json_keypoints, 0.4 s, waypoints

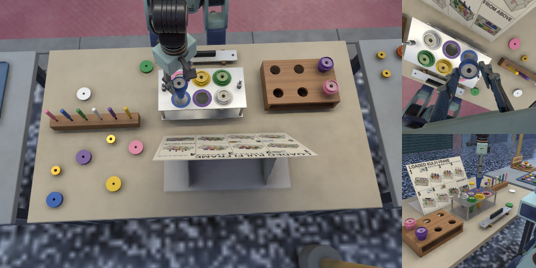R 472 -25 216, 0 0 -100, 68 -74 0, 51. Base. Camera 907 18 1022, -32 2 -95, 4 100 1
{"arm": {"points": [471.4, -25.0, 335.6, 447.9, 1.0, 215.5, 495.7, -51.1, 215.7]}, "base": [0.0, 0.0, 0.000]}

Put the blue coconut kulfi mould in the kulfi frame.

{"arm": {"points": [472.0, -25.2, 270.1, 450.9, -1.8, 150.1, 493.8, -48.6, 150.2]}, "base": [-0.1, 0.0, 0.000]}
